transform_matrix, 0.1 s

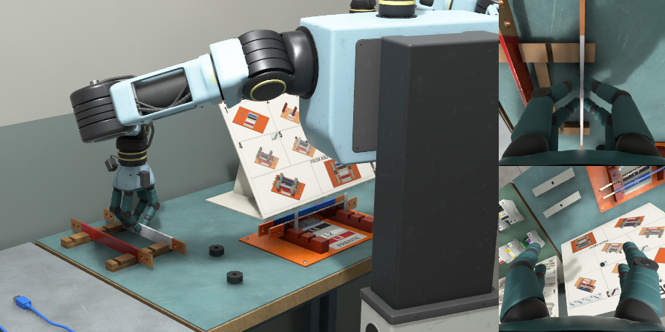R 519 -179 1139, 0 0 -100, 0 100 0, 112, tips 19 -66 131, 19 66 131, -19 66 131, -19 -66 131. L 441 382 882, 0 0 -100, 41 -91 0, 0, tips 19 7 130, 19 -7 130, -19 -7 130, -19 7 130. Base. Camera -1163 702 1511, 90 -32 -30, -34 -94 0
right matrix: -1.000 0.000 -0.002 0.519 0.000 1.000 -0.002 -0.179 0.002 -0.002 -1.000 1.139; gripper: 0.112; thumb: 0.019 -0.066 0.131; index: 0.019 0.066 0.131; middle: -0.019 0.066 0.131; ring: -0.019 -0.066 0.131
left matrix: 0.914 0.406 -0.002 0.441 0.406 -0.914 0.001 0.382 -0.001 -0.002 -1.000 0.882; gripper: 0.000; thumb: 0.019 0.007 0.130; index: 0.019 -0.007 0.130; middle: -0.019 -0.007 0.130; ring: -0.019 0.007 0.130
base: 0.000 0.000 0.000

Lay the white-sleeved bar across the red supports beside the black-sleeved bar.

right matrix: -1.000 0.000 -0.001 0.519 0.000 1.000 -0.001 -0.179 0.001 -0.001 -1.000 1.139
left matrix: 0.914 0.406 -0.001 0.441 0.406 -0.914 0.001 0.382 -0.001 -0.002 -1.000 0.885; thumb: 0.019 -0.022 0.109; index: 0.019 0.035 0.092; middle: -0.019 0.035 0.092; ring: -0.019 -0.034 0.092
